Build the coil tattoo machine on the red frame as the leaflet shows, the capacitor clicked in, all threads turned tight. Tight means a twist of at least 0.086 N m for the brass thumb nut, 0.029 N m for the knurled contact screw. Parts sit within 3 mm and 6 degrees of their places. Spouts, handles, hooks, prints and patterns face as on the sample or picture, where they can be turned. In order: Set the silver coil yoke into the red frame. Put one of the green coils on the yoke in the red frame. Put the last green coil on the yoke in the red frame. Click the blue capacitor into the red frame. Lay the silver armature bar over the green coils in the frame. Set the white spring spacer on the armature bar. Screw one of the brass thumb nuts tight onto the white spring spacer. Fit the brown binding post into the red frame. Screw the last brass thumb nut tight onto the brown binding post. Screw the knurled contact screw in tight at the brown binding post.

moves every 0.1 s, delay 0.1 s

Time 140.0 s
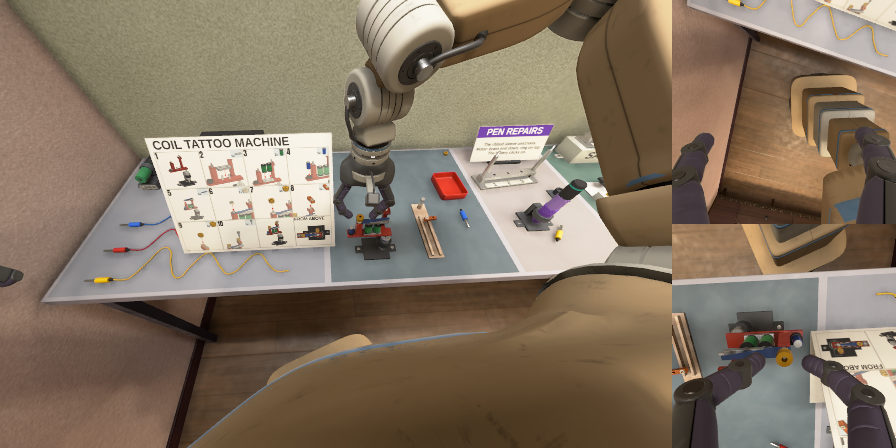C553 R513588324500600500400500503041t500471646i500528646e565498322 L406547263500600500592500538126t500575646i500426647e389479211

R528475512500497500500e528487490
R542490518500496500500e537500495
R549500522500496500500e541507496
R550503522500497500500e538504492
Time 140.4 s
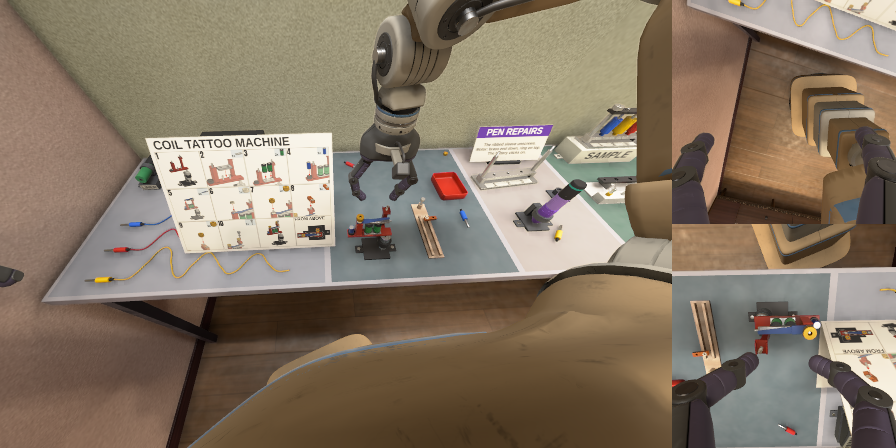C553 R526580330499600500400499499046t500468646i500531646e580496319 L406547263500600500592500538126t500575646i500426647e389479211

R550503522500497499500e535502489
R548502520501497499500e531504490
R548502521501497499500e529509492
R547503521501496499500e526510493
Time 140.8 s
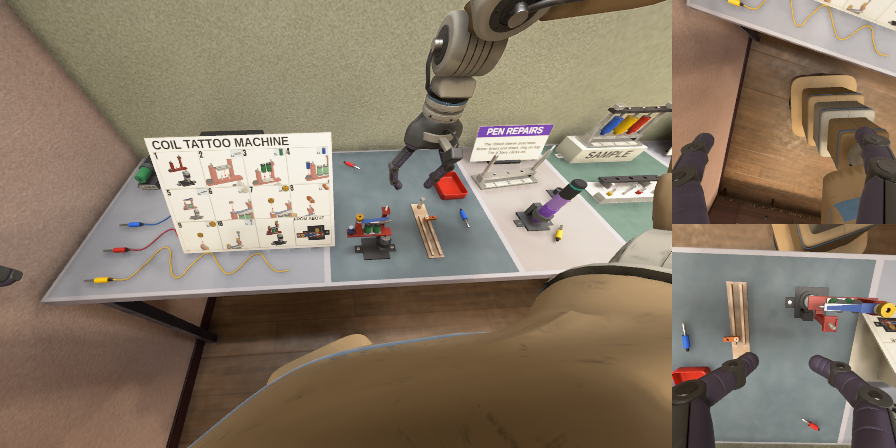C553 R546582339499600500400499494046t500468646i500531646e594499315 L406546263500600500592500538126t500575646i500426647e389479211

R547507521500496499500e523512494
R545511520500496499500e520513495
R535524515501497499500e515520501
R522537509501497499500
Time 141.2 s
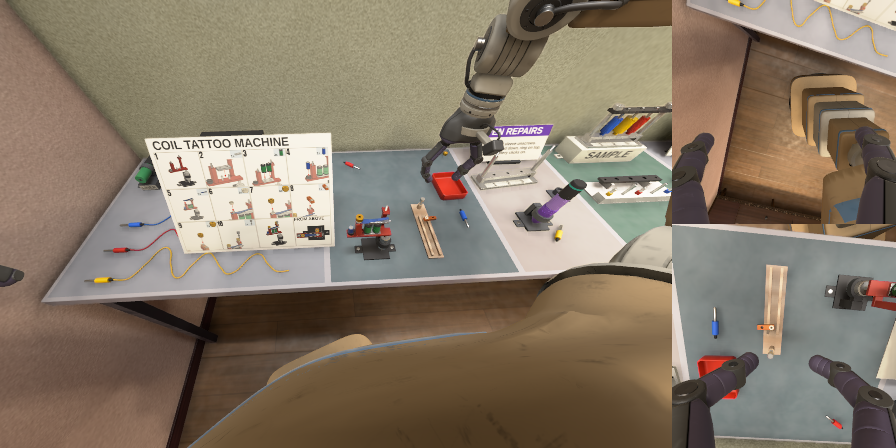C553 R564586348499600499401499489046t500468646i500531646e603505313 L406547263500600500592500538126t500575646i500426647e388479211

R510544504
R503543501e501527511
R499541499e500529511
R499540498e501528509
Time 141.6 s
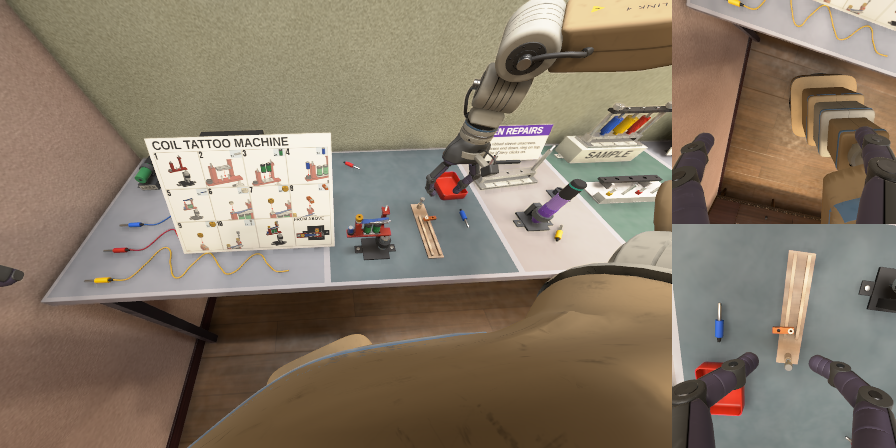C553 R568604350500600499401500486046t500468646i500531646e605516317 L406546263500600500592500538126t500575646i500426647e388479211

R500531499e499522507
R500521499e500514504
R500510499e500507502
hold
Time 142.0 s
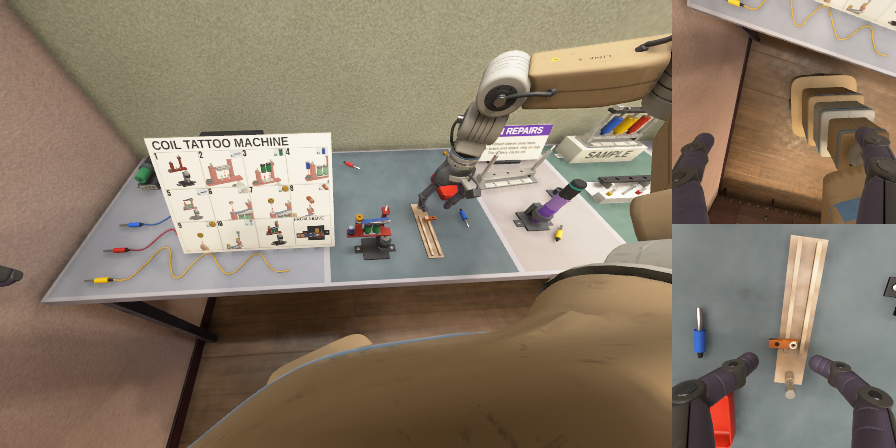C553 R568616350500600500401500487046t500468646i500531646e604522319 L406546263500600500592500538126t500575646i500426647e388479211

R499498499
hold
R499499498
R499503498500499500500
